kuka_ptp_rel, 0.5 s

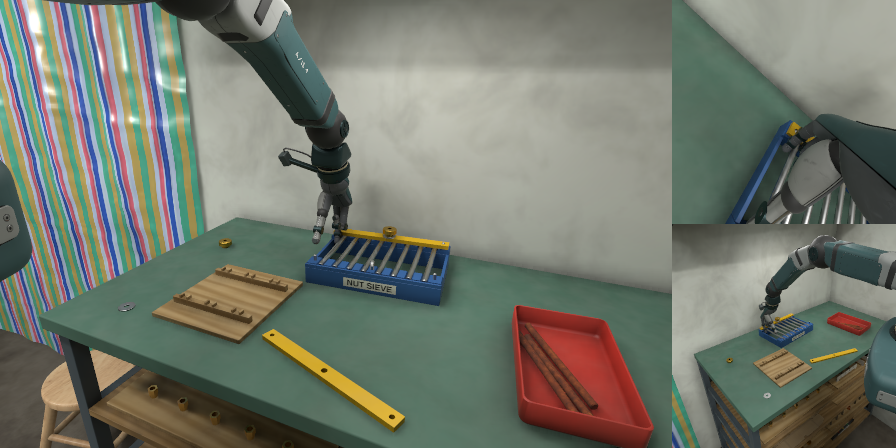R joints 23 77 53 33 -1, 680 -246 57, -32 12 -94, 87 -35 -35, 65, tips 15 -12 123, 16 91 127, 6 44 74. Torso joints 765. Base. Camera -112 -331 393, 93 8 -36, 9 -100 0

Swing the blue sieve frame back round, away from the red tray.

PTP_REL {A1 0.17, A2 -1.45, A3 2.98, A4 -1.59, A5 -0.16}
GRIP(71.2)
SET_index({index_x -1.6, index_y -1.4, index_z 0.7})
